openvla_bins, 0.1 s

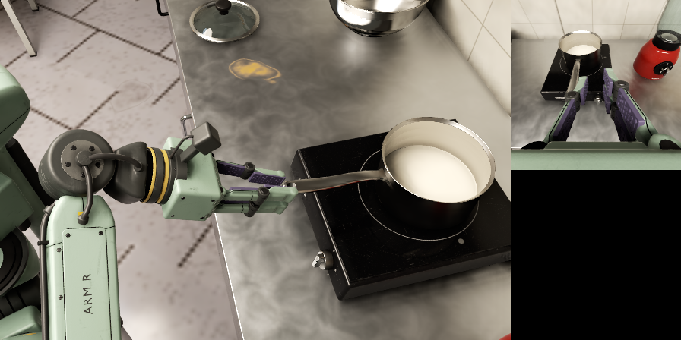R 24 24 642, 87 11 49, 24 77 -59, 24. Camera 1684, -2 -61 -79

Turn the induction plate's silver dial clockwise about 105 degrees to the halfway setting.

128 131 132 128 128 128 50
